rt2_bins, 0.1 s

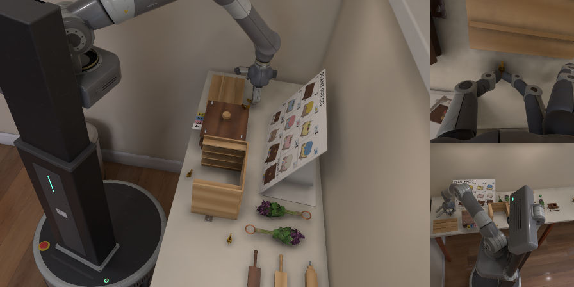R 566 -438 31, 7 3 -100, 92 38 8, 0, tips 0 -13 175, 30 120 161, 0 8 178, -30 122 159. Base. Camera -655 -749 1006, 65 25 -71, 43 -90 9

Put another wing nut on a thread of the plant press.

0 128 128 137 128 128 128 255 128 128 128 128 125 130 128 128 128 128 125 130 128 128 128
